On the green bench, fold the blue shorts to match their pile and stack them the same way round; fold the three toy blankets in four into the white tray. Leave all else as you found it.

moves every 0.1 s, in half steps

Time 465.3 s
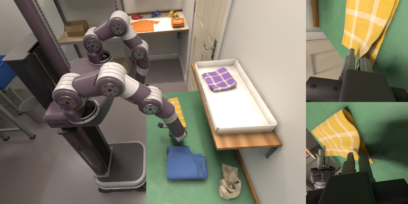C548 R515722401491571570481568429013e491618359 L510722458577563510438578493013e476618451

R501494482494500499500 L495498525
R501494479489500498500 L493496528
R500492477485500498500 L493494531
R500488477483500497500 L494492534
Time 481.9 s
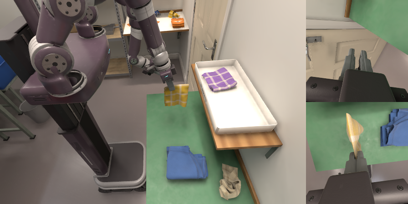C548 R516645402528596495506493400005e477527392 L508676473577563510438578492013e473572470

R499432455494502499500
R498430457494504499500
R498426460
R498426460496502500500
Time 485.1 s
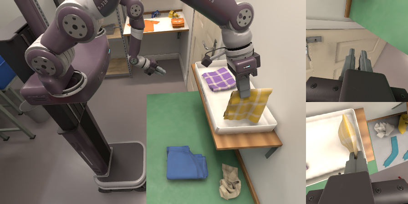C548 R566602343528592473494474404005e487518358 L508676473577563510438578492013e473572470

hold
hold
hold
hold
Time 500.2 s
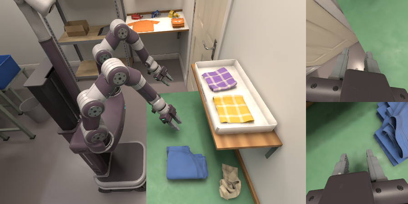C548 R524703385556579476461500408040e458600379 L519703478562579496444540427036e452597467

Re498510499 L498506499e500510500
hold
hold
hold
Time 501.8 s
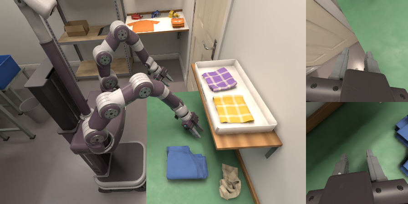C548 R556717379557574463446499416040e482622383 L519704478562579496444540427036e452598467

R552506459502516501500
R551506453502516501500
R547504449502514501500
R542504446502514501500
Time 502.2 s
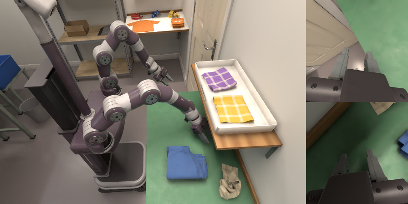C548 R566719371552575458438499422040e489628379 L519704478562579496444540427036e452598467

R535502444502514501500
R531500444502512501500
R526498444502510501500
R521498441504510500500
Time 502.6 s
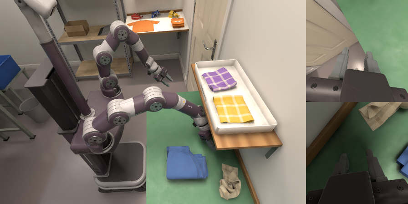C548 R574719360546576455431499428040e493633373 L519704478562579496444540427036e452598467

R517498436503510502500
R512498437502510501500
R507498460
R500498484
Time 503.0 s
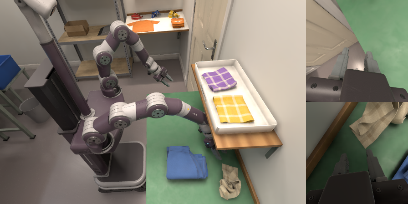C548 R577720347542578453426500433040e496636367 L519704478562579496444540427036e452598467

R499496497500500500500
hold
hold
hold
hold
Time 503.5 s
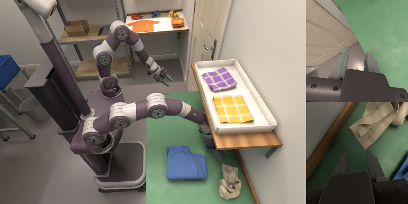C548 R578719347542578453426500433040e496636367 L519704478562579496444540427036e452598467

hold
R500498500
hold
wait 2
R499500486500504500500
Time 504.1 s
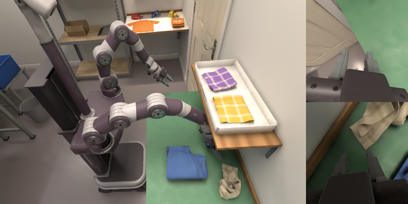C548 R578719347542578453426500433040e496636367 L519704478562579496444540427036e452598467

R502500473502508501497
R504500465502508501500
R505502468500508500500
R504502470500508500500
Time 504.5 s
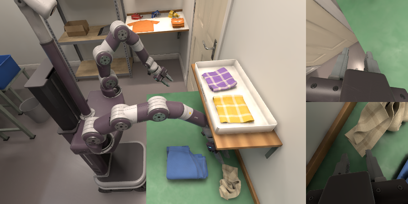C548 R579720342539578452423500437037e497638364 L519704478562579496444540427036e452598467

R503502472502510501500
R503502472502510501500
R502508473500510500497
R505512475499510497500
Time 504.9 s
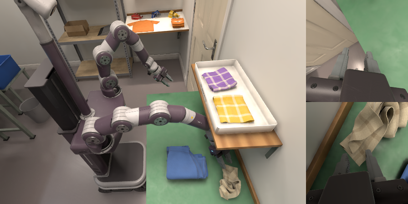C548 R580721335535579449418499443034e499642362 L519704478562579496444540427036e452598467

R505516480501510498500
R501514487500506500500
R499510495
R498504499
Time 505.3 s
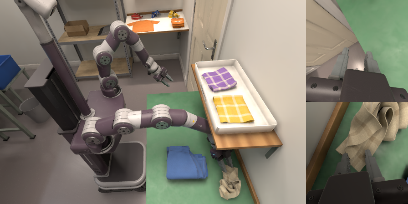C548 R581724332533579448415500447034e500647361 L519704478562579496444540427036e452598467

R498504499
hold
hold
R498504499500500500496
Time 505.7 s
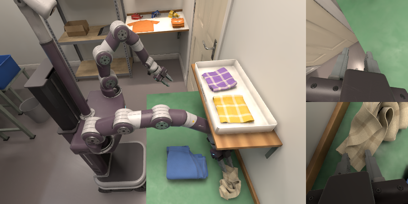C548 R581724332533578447415500447034e500647361 L519704478562579496444540427036e452598467

hold
hold
hold
R497506501502500501495
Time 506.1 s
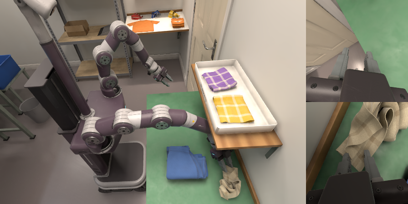C548 R581724332533578447415500447026e500647361 L519704478562579496444540427036e452598467

hold
hold
hold
R496504500500500500495
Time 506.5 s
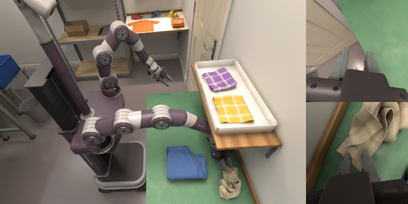C548 R581724332533578447415500447021e500648361 L519704478562579496444540427036e452598467

hold
hold
hold
R498506499502500501494
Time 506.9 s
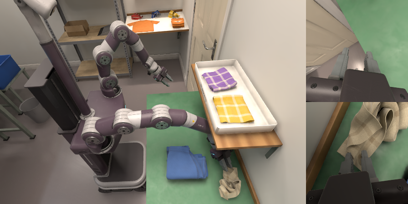C548 R581724332533578447415500447021e500647361 L519704478562579496444540427036e452598467

hold
hold
hold
R496504500500500500496
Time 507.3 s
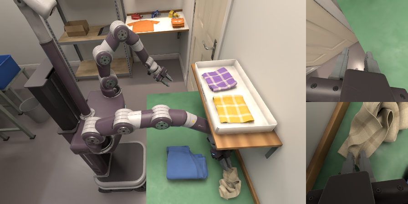C548 R581724332533578448415500447011e500648361 L519704478562579496444540427036e452598467

hold
hold
hold
R498506499502500501497
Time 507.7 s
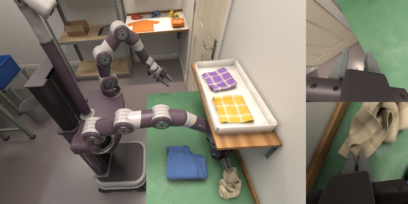C548 R581724332533578447415500447006e500647361 L519704478562579496444540427036e452598467

hold
hold
hold
R496504500499500502495
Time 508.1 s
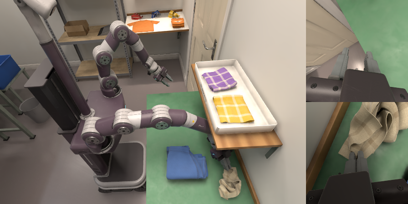C548 R581724332533579448415500447002e500647361 L519704478562579496444540427036e452598467

hold
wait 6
R497498498
R496492502
R494482515500498500500
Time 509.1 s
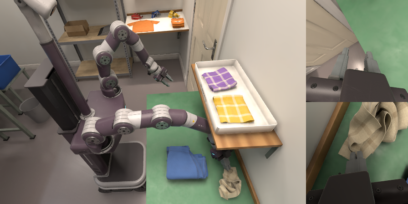C548 R581724332532579447415500447002e500647361 L519704478561579496444540427036e452598467

R490474529501496498500
R488476544499490497500
R490484552498484499500
R492490560497482498500
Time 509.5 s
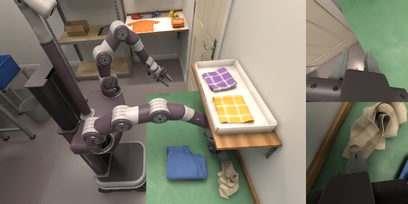C548 R579720340537578449419500441002e498640365 L519704478562579496444540427036e452598467

R491494567497482498500
R490496571497482498500
R490494571497480498500
R491496567498480499500
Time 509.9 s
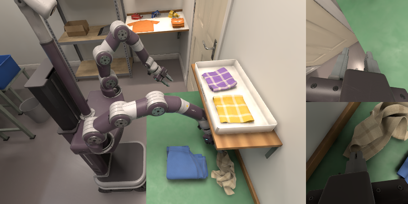C548 R578719355545576452427499431002e495636372 L519704478562579496444540427036e452598467

R492494565499480497500
R491496567499480497500
R492496568499480497500
R493496566498478499500
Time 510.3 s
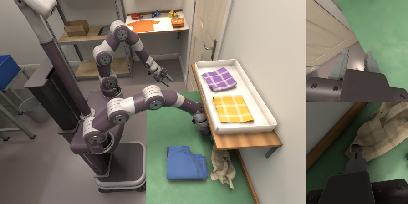C548 R576718367552574458437500423002e492634378 L519704478562579496444540427036e452598467

R492496565498478499500
R491496567501478498500
R490496564501480498500
R488496563499480497500
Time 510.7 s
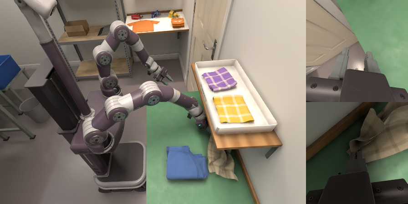C548 R575718383559574466451500413002e489632383 L519704478562579496444540427036e452598467

R487496562498480499500
R479496562500480500500
R474496564502482501500
R469494563502484501500
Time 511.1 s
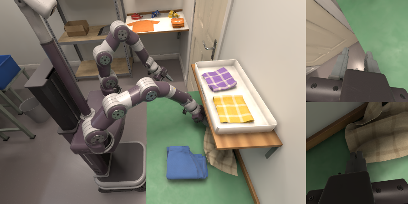C548 R571717396563573475463500407002e486630388 L519704478562579496444540427036e452598467

R466496561502484501500
R462494556502484501500
R457496549501484503500
R454492538501488505500
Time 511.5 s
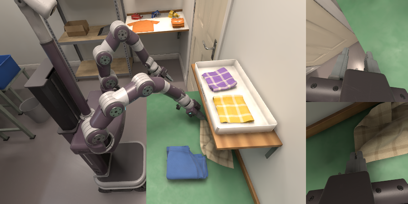C548 R563716408565574482474500404002e481627392 L519704479561579496444540427036e452598467

R450494526500492507500
R444490520502496508500
R437488516503498511500
R432484513505500512500
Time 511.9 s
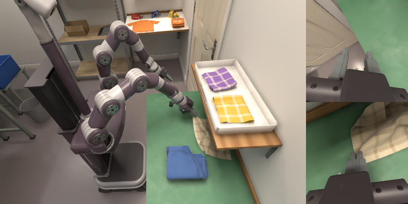C548 R554715413562577485477500403002e475621394 L519704479561579496444540427036e452598467

R432482509503500511500
R434482505502502513500
R434484501504504514500
R436484495504506516500
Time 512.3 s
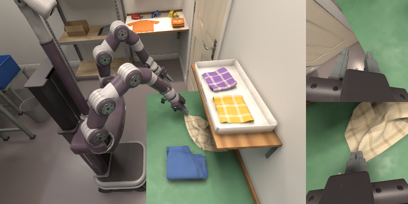C548 R538711415555583487477500403002e468614393 L519704479561579496444540427036e452598467

R436486486506510517500
R437484477505512519500
R438484470505512519500
R440484464505512519500
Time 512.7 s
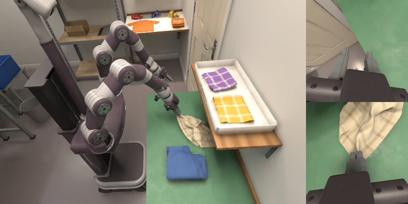C548 R526708411544589487470500405002e462606390 L519704479562579496444540427036e452598467

R445486460506512517500
R463490471503508511500
R487494487501504505500
hold
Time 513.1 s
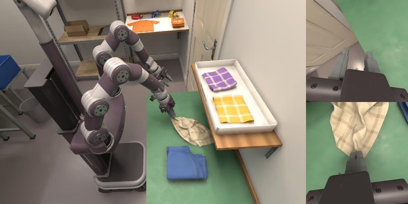C548 R518706406535593487465500406002e459602386 L519704478562579496444540427036e452598467

hold
hold
R497498498
hold
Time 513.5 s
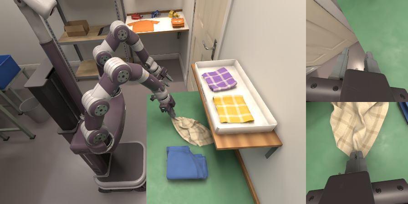C548 R518706406535593487464500407002e459602386 L519704478562579496444540427036e452598467

R498492499 L498492499
R498486499e500488500 L499486497e502486501
R498478499e502478501 L499478497e503478502
R498472499e503472502 L498472499e503472502
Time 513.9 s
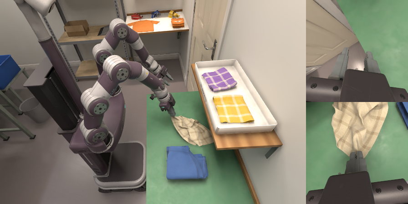C548 R518703406535593487464500407002e459599386 L519701478562579496444540427036e452595467

R498466499e502468501 L498466499e502468501
R498460496e500462500 L498458499e500462500
R498454496e498456499 L498452499e498456499
R498448499e497454498 L497448498e497452498
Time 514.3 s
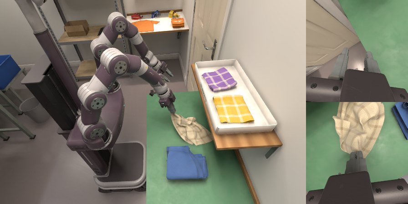C548 R518696406535593487464500407002e459592385 L519694479562579496444540427036e452588467

R498444499e497452498 L498444499e495450497
R498448499e498452499 L498448499e498452499
R499452497e500454500 L498450499e500454500
R498456499e502456501 L499456497e502456501
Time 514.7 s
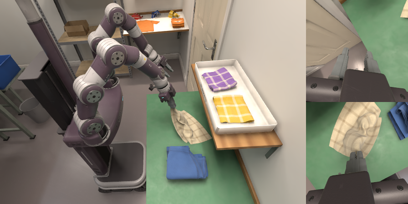C548 R518684406535593487464500407002e459582385 L519682479561579496444540427036e451577466

R498452499e500454500 L499452497e500454500
R498452499e500454500 L498452499e500454500
R497452498e500454500 L497452498e500454500
R497454498e500454500 L497452498e500454500
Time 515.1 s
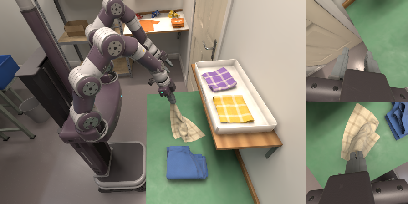C548 R518674406535593487464500407002e459572385 L519672478562579496444540427036e451568466

R498452499e500454500 L498452499e500454500
R499454497e502456501 L498454499e502456501
R499454497e500456500 L498454499e502456501
R497456498e500456500 L498454496e502456501
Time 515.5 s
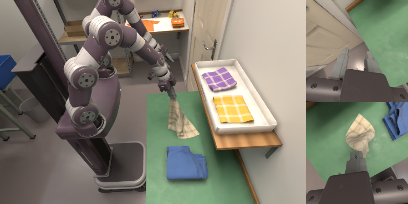C548 R518665406535593487464500407002e459563385 L519663479562579496444540427036e451558466

R497452498e500454500 L498452496e500454500
R498450499e500452500 L498450499e498452499
R498452499e502454501 L498452499e500454500
R498452499e500456500 L498452499e500454500
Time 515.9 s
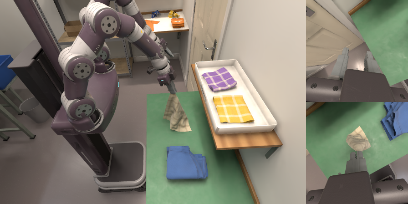C548 R518655406535593487464500407002e459553385 L519653479562579496444540427036e451549466

R498454499e500456500 L499454497e500456500
R497456498e500456500 L497456498e500456500
R498454496e500456500 L497452498e500456500
R498454496e500456500 L497454498e500456500
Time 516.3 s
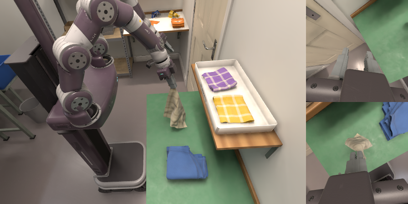C548 R518646406535593487464500407002e459544385 L519644479562579496444540427036e451540466

R498452499e500456500 L498452499e500456500
R498456499e502458501 L499456497e502458501
R498454499e500456500 L498454499e502456501
R497454498e500456500 L497454498e500456500
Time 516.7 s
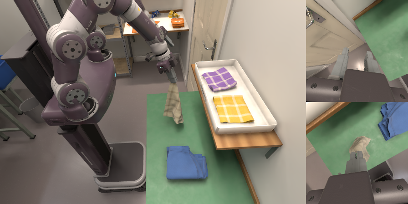C548 R518638406535593487464500407002e459535385 L519636479562579496444540427036e451530466

R497452498e500454500 L497452498e500454500
R497456498e502456501 L498454496e502456501
R499454497e500456500 L499452497e500454500
R499456497e500458500 L498454499e500456500
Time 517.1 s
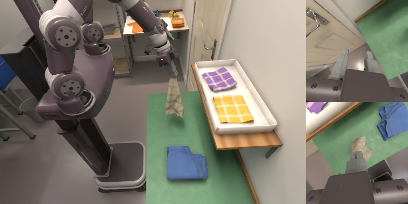C548 R518627406535593487464500407002e459525385 L519625479562579496444540427036e451521466

R497454498e500456500 L497454498e500456500
R497454498e500456500 L497456498e500456500
R497456498e502458501 L497456498e502458501
R497454498e502456501 L498454499e500456500
